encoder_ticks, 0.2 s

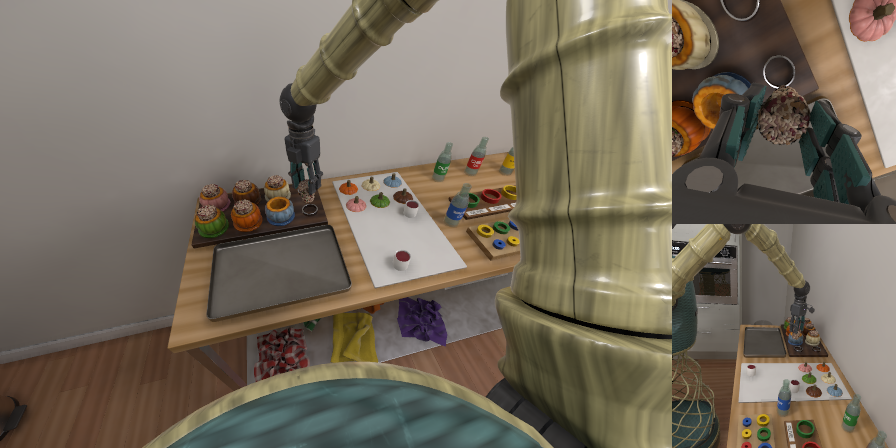R joints 140 11 23 100 -31 -49 80, 756 -115 161, 0 0 -100, -73 -68 0, 47. Torso joints 650. Base. Head -16 45. Camera 128 -23 620, 67 -20 -71, -28 -96 0
3637,2172,2309,3186,1696,1492,2958,47,650,0,0,2048,1862,2563

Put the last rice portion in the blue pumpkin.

3616,2133,2340,3142,1716,1476,2978,46,651,0,0,2048,1862,2563
